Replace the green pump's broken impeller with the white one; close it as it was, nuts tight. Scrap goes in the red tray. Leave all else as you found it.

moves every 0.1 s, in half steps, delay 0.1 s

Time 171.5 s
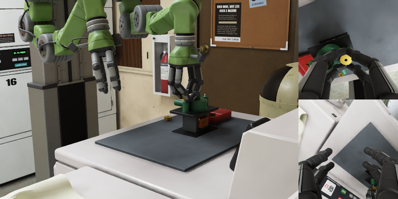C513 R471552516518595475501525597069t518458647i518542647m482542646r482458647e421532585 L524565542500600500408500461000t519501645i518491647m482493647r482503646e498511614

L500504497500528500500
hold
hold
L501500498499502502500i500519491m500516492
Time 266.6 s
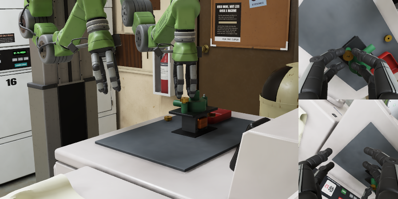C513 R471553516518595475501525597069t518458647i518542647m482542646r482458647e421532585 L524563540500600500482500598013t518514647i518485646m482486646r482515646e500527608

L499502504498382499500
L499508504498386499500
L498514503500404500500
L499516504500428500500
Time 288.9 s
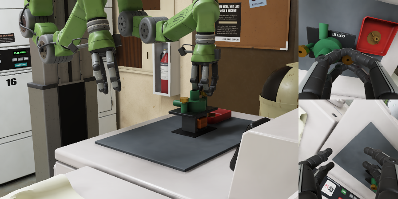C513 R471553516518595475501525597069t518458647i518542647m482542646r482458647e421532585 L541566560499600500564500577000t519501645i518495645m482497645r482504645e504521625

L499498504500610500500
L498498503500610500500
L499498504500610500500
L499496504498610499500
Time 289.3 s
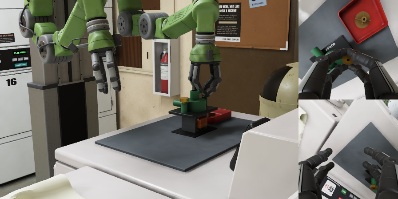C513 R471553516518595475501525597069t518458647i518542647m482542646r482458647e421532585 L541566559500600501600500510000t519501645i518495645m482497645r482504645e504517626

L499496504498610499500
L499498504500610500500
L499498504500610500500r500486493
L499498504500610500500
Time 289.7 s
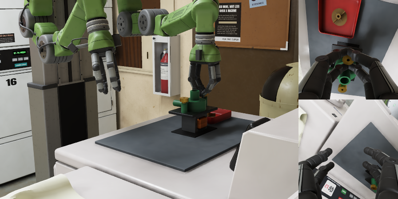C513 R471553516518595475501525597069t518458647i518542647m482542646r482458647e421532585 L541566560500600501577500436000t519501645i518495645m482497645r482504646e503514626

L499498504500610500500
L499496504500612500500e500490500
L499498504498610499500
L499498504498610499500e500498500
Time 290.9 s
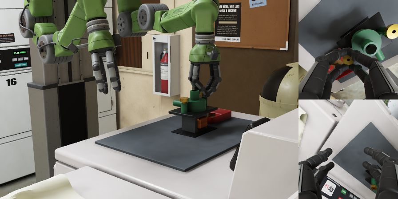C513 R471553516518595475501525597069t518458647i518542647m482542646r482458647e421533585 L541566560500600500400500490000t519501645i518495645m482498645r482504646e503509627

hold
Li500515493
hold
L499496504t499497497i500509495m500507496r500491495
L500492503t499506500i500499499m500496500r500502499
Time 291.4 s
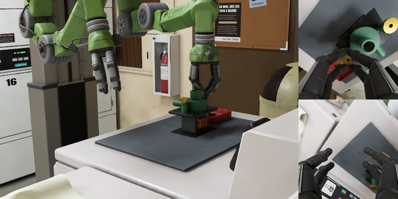C513 R471553516518595475501525597069t518458647i518542647m482542646r482458647e421533585 L541566560500600500400500493000t519501645i518495646m482498645r482504646e503509627

L500484503t499513502i500491501m500489502r500509501
L499476504498494499500t499514502i500489501m500487502r500511501
L498478503498472499500t499511502i500490502m500488502r500510502
L498490503500444500500i500495501m500494501r500505501
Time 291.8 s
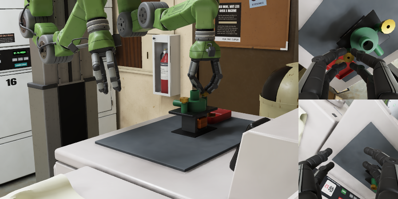C513 R471552516518595475501525597069t518458647i518542647m482542646r482458647e421533585 L541563560500600500401500489010t518514647i518487646m482488646r482512646e503507627

L499496502500414500500t501500500i500499500m500499500r500501500
L502500501500394500500t501498500
L500500503500384500500
L499498502500382500500m500501500
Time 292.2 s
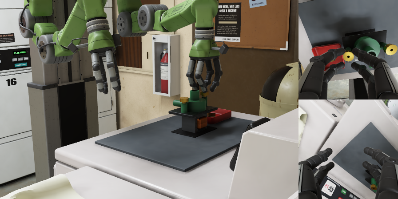C513 R471553516518595475501525597069t518458647i518542647m482542646r482458647e421533585 L541563560500600500427500432014t519515647i518485647m482484647r482515647e503510626

L498498503500382500500
L498498503500382500500
L499498504500382500500
L500498503500382500500
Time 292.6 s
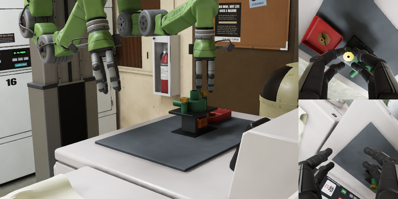C513 R471552516518595475501525597069t518458647i518542647m482542646r482458647e421533585 L541562560500600500503500400013t519514647i518485646m482485647r482515646e503515626

L499500502500382500500
L499500502500382500500
L499500502500382500500
L500498503500382500500
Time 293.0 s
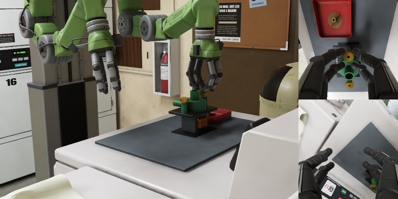C513 R471553516518595475501525597069t518458647i518542647m482542646r482458647e421533585 L541563560500600500577500436013t519514647i518485646m482485647r482515646e504519625

L500498503500382500500
L498498503500382500500e504508495
L499498502500382500500e502500497
L499498502500382500500e501496498
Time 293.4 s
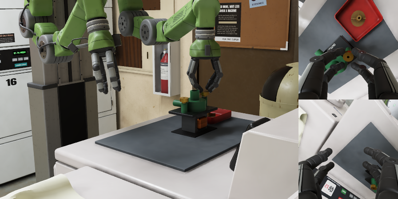C513 R471553516518595475501525597069t518458647i518542647m482542646r482458647e421533585 L541562560500600500599500516013t519514647i518485646m482485647r482515646e504523624

L500500503500382500500e501498498
L499498504500382500500
L499498504500382500500e502504497
L499498502500382500500e502498497
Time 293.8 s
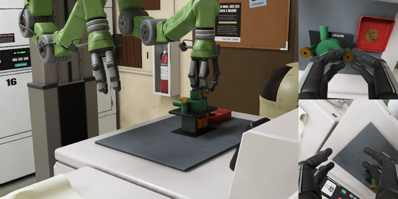C513 R471553516518595475501525597069t518458647i518542647m482542646r482458647e421532585 L541562560500600500554500584013t519514647i518485646m482485647r482515646e505523624

L499500502500382500500e501498498
L499500504500382500500e501502498
L499498504500380500500e503502500
L499498502498382499500e501502498
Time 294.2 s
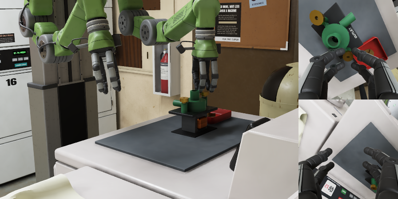C513 R471553516518595475501525597069t518458647i518542647m482542646r482458647e421532585 L541563560500600500472500596013t519514647i518485646m482485647r482515646e505523624

L499502502498382499500
L498508503500386500500
L499514504500404500500e501520498
L500516503500430500500e499514502
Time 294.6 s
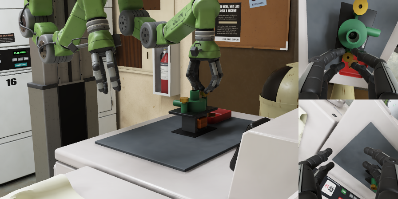C513 R471552516518595475501525597069t518458647i518542647m482542646r482458647e421532585 L541564560500600500410500544013t519514647i518485646m482485647r482515646e505525624

L499512502500460500500
hold
hold
hold
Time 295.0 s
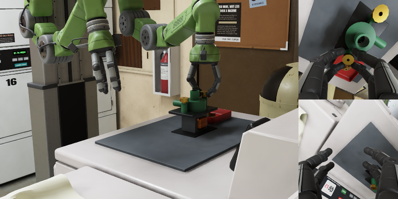C513 R471553516518595475501525597069t518458647i518542647m482542646r482458647e421533585 L541566560500600500402500521013t519514647i518485646m482485647r482515646e505527624

L499498504498502499500t500494500i500505500m500506500r500495500
hold
L500498503500504500500t500494499r500495500
L500498503500506500500t500494499i500505500m500506499r500495500
L499498504500508500500i500505500m500506500r500495500
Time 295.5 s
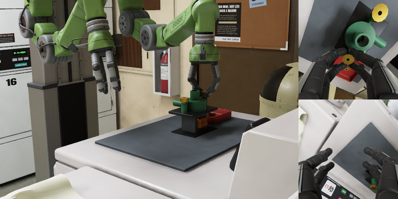C513 R471553516518595475501525597069t518458647i518542647m482542646r482458647e421533585 L541566560500600500403500523004t519509647i518489647m482490647r482510647e504527624

L498498503500512500500i500502500r500495500
L498498503500518500500t499498499i500504498m500503498r500496498
L499498504500528500500t499494497i500511495m500509495r500491495
L499498504499546502500t499491496i500515494m500513494r500487494
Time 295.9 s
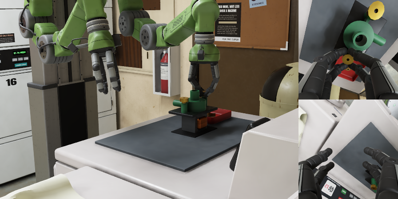C513 R471553516518595475501525597069t518458647i518542647m482542646r482458647e421533585 L541566560500600500405500531000t519506647i518490647m482494647r482507647e504527624

L499498504499568502500t500491496i500515494m500513494r500487494
L499498504500588500500i500512495m500512495r500488495
L499498504500602500500i500511495m500513494r500487494
L500498503500610500500t499493496i500513493m500515493r500485493
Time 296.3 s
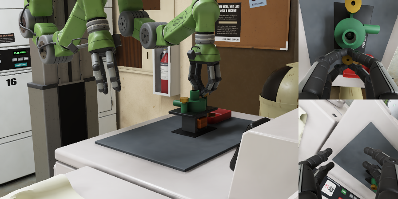C513 R471553516518595475501525597069t518458647i518542647m482542646r482458647e421533585 L541566560500600500428500570000t519502645i518495646m482495646r482506646e504525624

L500498503500610500500t499491496i500515492m500516492r500483492
L499498504500610500500r500484492
L499498504500610500500
L498498503499610502500
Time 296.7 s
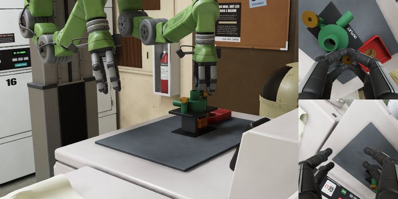C513 R471553516518595475501525597069t518458647i518542647m482542646r482458647e421533585 L541566560500600500499500600000t519502645i518495646m482497646r482504645e504522625

Re501502498 L498498503500610500500t499493496i500513494m500512494r500489495e498476503
L498498503500610500500t499492496i500515493m500514493r500487494
L498498503500610500500t499491495i500516492m500515492r500486493
L498498503498610499500
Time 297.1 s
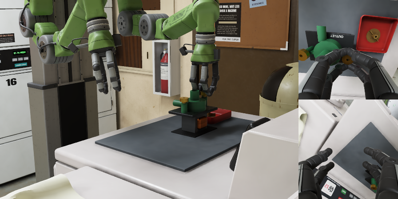C513 R471552516518595475501525597069t518458647i518542647m482542646r482458647e421533585 L541566560499600501570500571000t519501645i518495646m482497646r482504645e504518626

L498498503498612499500
L499498504500610500500
L499498504500610500500
L499498504500610500500
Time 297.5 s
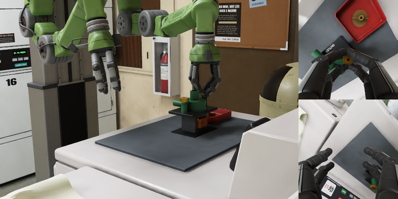C513 R471553516518595475501525597069t518458647i518542647m482542646r482458647e421533585 L541566560500600500600500500000t519501645i518495646m482498645r482504646e503514626

L499498504500610500500
L499498504500610500500
L499498504500610500500e500496500
L499498504500610500500
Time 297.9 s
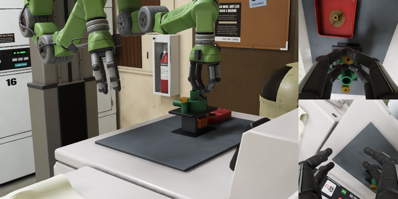C513 R471553516518595475501525597069t518458647i518542647m482542646r482458647e421533585 L541566560500600501570501429000t519501645i518495646m482498645r482505646e503511626

L499498504500610500500e500500500
Re500494500 L499498504498610499500m500514493e501502498
L499498504498610499500
L499498504500612500500e500498500
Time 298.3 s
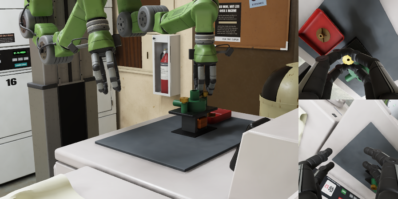C513 R471553516518595476501525597069t518458647i518542647m482542646r482458647e421533585 L541566560500600500500500400000t519502645i518495646m482498645r482505646e503511627

L499500504500612500500e502504497
L499500502500610500500
L498498503500610500500e501500498
L499498504500610500500
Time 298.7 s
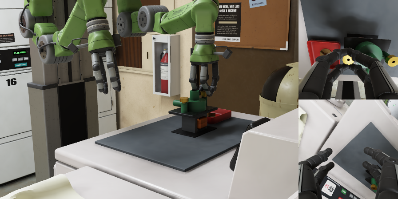C513 R471553516518595475501525597069t518458647i518542647m482542646r482458647e421533585 L541566560500600500428500430000t519502645i518495646m482498645r482505646e503511627

L499498504500602500500
L498498503500566500500
hold
Lt499493497i500513494m500511494r500487494
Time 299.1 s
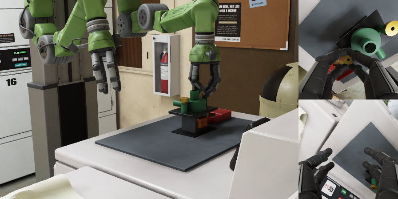C513 R471553516518595475501525597069t518458647i518542647m482542646r482458647e421533584 L541566560500600500401500490000t519501645i518495646m482498645r482505646e503509627

Lt499494498i500511495m500510495r500488495
L499498504500500500500t499494497i500512494r500488494
L499496504t499499498i500507496m500505496r500493496
L499494504t499507500i500498499m500495499r500502499
L499486504t499513502i500491501m500489501r500509501
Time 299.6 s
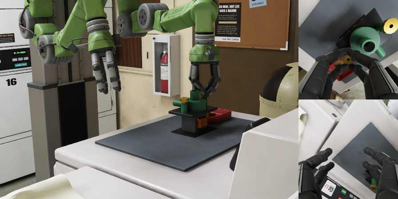C513 R471553516518595475501525597069t518458647i518542647m482542646r482458647e421533584 L541566560500600500400500492000t519501645i518495646m482498645r482505646e503509627

L499476504498496499500t499513502i500489501m500487502r500511501
L498478503498472499500t499511502i500490501m500488502r500510501
L498488503500444500500t500504500i500495500m500494501r500505500
L499496502500414500500t501500500i500499500m500499500r500501500
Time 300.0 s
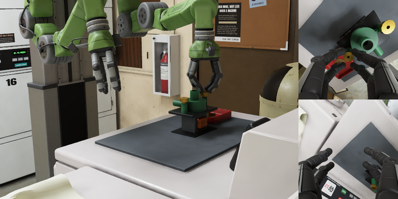C513 R471552516518595475501525597069t518458647i518542647m482542646r482458647e421533585 L541563560501600499401501485013t518515647i518486646m482486646r482514646e502508627

L502500501500394500500t500498500i500501500
L502502501500384500500r500499500
L500498503500382500500t500499500m500501500
L498498503500382500500
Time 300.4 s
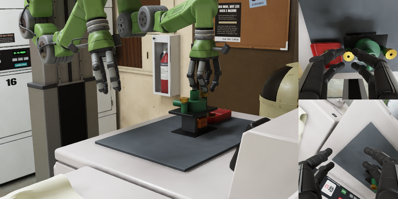C513 R471553516518595475501525597069t518458647i518542647m482542646r482458647e421533584 L541563560501600500435500424014t518515647i518485646m482485647r482515646e503512626

L498498503500382500500
L498498503500382500500
L499498502500382500500
L499500502500382500500
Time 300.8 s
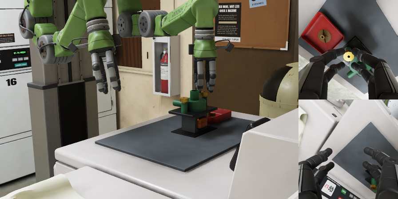C513 R471552516518595475501525597069t518458647i518542647m482542646r482458647e421533584 L541563560500600500514500401013t519514647i518485646m482485647r482515646e503516626

L500500503500382500500
L500498503500382500500
L500498503500382500500
L498498503500382500500
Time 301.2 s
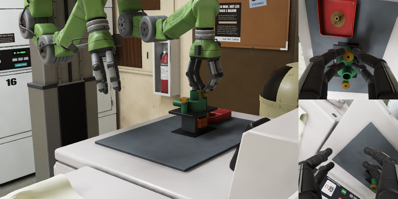C513 R471553516518595475501525597069t518458647i518542647m482542646r482458647e421533584 L541563560500600500584500445013t519514647i518485646m482485647r482515646e504520624

L498500503500382500500e502506497
L499498502500382500500e501496498
L500498503500382500500e501496498
L498500503500382500500e501500498
